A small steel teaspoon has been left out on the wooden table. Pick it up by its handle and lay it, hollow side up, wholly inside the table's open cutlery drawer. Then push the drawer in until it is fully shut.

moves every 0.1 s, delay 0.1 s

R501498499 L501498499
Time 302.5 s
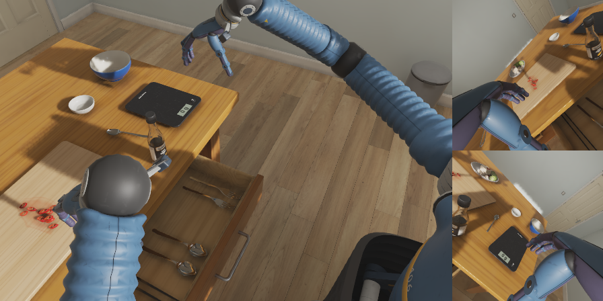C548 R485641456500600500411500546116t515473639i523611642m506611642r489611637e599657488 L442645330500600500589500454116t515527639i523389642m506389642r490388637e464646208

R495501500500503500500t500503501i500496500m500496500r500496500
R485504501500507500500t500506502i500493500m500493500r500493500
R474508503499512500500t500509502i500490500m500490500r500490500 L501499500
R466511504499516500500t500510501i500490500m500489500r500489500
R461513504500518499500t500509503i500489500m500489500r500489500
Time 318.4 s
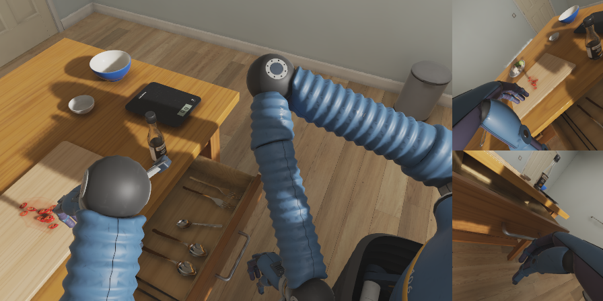C548 R519725333481598509463484592022t514523645i523560642m506560642r490561638e526618411 L442645329500600500589500454116t515527639i523389642m506389642r490388637e464646208

R500498501
R500498501
hold
hold
R494499505502498501500
R486500509503497502500e503487496
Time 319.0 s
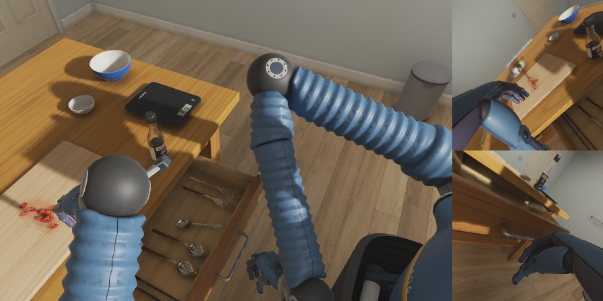C548 R518725334481598509463484591022t514523645i523560642m506560642r490561638e526618412 L442645329500600500589500454116t515527639i523389642m506389642r490388637e464646208

R479500512504496503500e504483496
R475500515504495504500e505486498
R468501519506494506500e504490501
R461502524507493507500
R456503526508492507500i501505502
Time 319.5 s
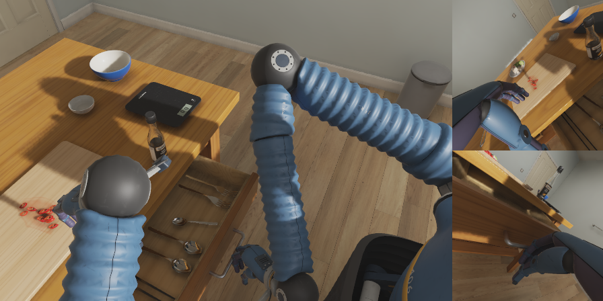C548 R504726342473595516457473586021t514523645i522557641m506560642r490561638e529610411 L442645329500600500589500454116t515527639i523389642m506389642r490388637e464646208

R456503526508492507500
R457503526507492507500i501506502
R457502526507492507500
R457502526508492507500e500506507
R457502525508492507500e499518516
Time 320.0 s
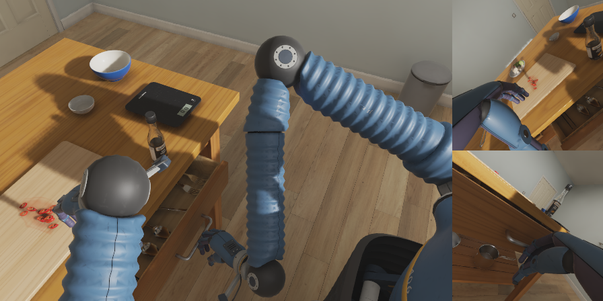C548 R480728355459588524449456574022t514523645i523560643m506559642r490561638e530608412 L442645329500600500589500454116t515527639i523389642m506389642r490388637e464646208

R457503526507492507500e500522520
R458503526507492507500i501503500e501525522
R464503523507493506500e501525521
R471502518505494505500i501501500m501502500e500519513
R478500513504496504500m501502500e499509505
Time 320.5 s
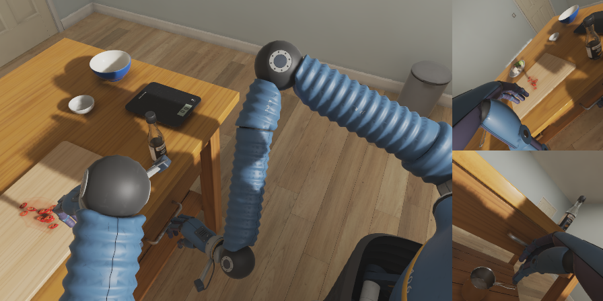C548 R458730368447579529446442561023t514523645i524562643m506559642r490561638e531618422 L442645330500600500589500454116t515527639i523389642m506389642r490388637e464646208

R484500510503497503500m501503500e500513509
R488500508502497502500i499498500e501520513
R489500508501498502500m500503501e501517511
R494499505e500509505
R499499501501499501500i500499499m499499500
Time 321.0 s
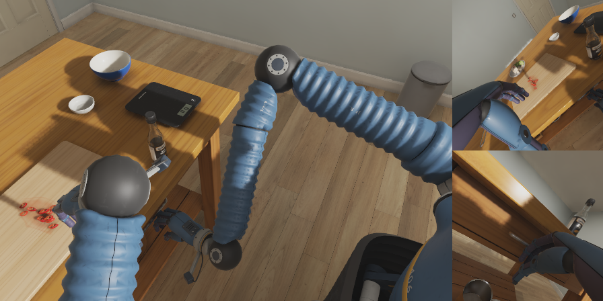C548 R450730373442576530446437556023t514523645i523561643m507561642r490561638e532622426 L442644329500600500589500454116t515527639i523389642m506389642r490388637e464646208

hold
hold
hold
hold
hold
hold
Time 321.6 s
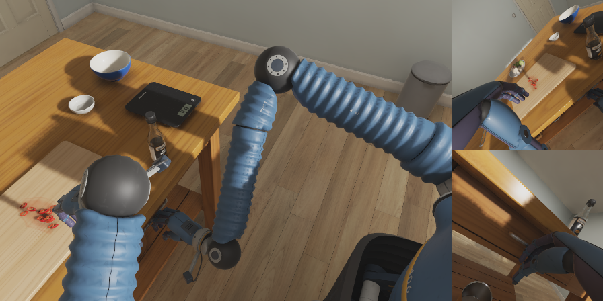C548 R450730373441575530446436555022t514523645i523560642m506560642r490561638e532623426 L442645330500600500589500454116t515527639i523389642m506389642r490388637e464646208

hold
R512496494498500497500t500496500i500504501m500505501r500504500
R524494488497500494500t500492499i500508500m500508500r500508500
R535491483496500492500t501489499i500511500m500511500r500511500
R540490480495500491500t501488499i500511500m500511500r500511500
R543489479494500490500t500487499i500511500m500511500r500511500
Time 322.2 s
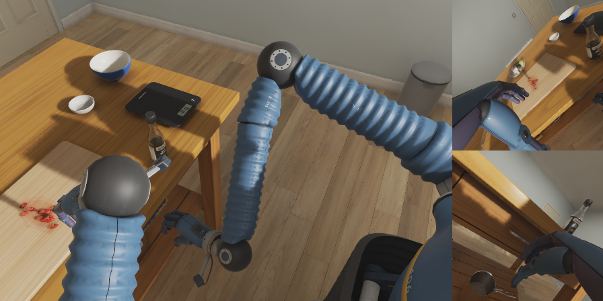C548 R463728366449582526440445558043t515513644i523571642m506571642r490572638e534619428 L442644329500600500589500454116t515527639i523389642m506389642r490388637e464646208

R542490479495500490500t500487499i500511500m500511500r500511500
R535492483496500491500t500488498i500511500m500511500r500511500
R526494487497500493500t500489498i500511500m500511500r500511500
R515496493t500489498i500511500m500511500r500511500
Rt500490501i500511500m500511500r500511500
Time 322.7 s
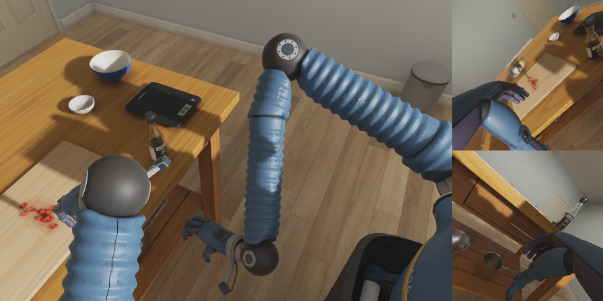C548 R479725358461590520434457561079t515495642i523588642m506589642r489589638e536616430 L442645329500600500589500454116t515527639i523389642m506389642r490388637e464646208

Rt500492501i500511500m500511500r500511500
Rt500488499i500511500m500511500r500511500
Rt500487497i500511500m500511500r500511500
Rt500487496i500511500m500511500r500511499
Rt500491497i500508500m500508500r500508499
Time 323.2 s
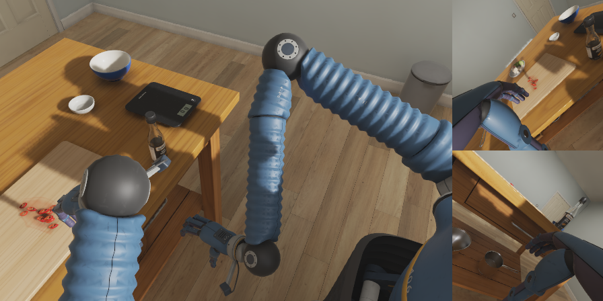C548 R479725358461590520433457561113t515478641i523606642m506606642r489607638e536616430 L442645329500600500589500454116t515527639i523389642m506389642r490388637e464646208

hold
hold
R501498500
hold
hold
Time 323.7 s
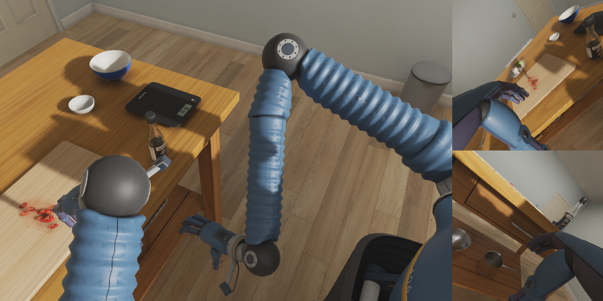C548 R479725358461590520433457561116t515473639i523611642m506611642r489611637e536616430 L442645329500600500589500454116t515527639i523389642m506389642r490388637e464646208

hold
hold
hold
hold
hold
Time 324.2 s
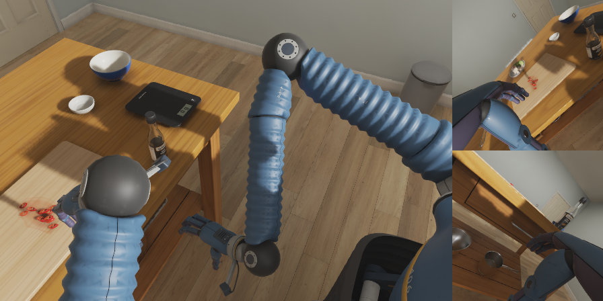C548 R479725358461590520433457561116t515473639i523611642m506611642r489611637e536616430 L442645329500600500589500454116t515527639i523389642m506389642r490388637e464646208

done
